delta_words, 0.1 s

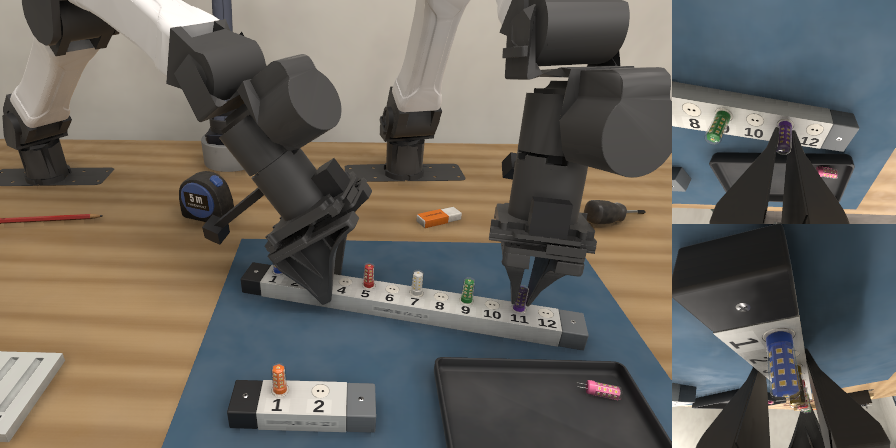R -12 335 449, 58 80 -16, 26 0 97, 35. L 185 313 403, -6 97 -25, 96 -1 -27, 11. Camera 1154, 0 50 87, 100 0 0

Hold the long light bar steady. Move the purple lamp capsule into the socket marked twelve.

R right 0 close 10 L up 7 tipaway 0 close 3
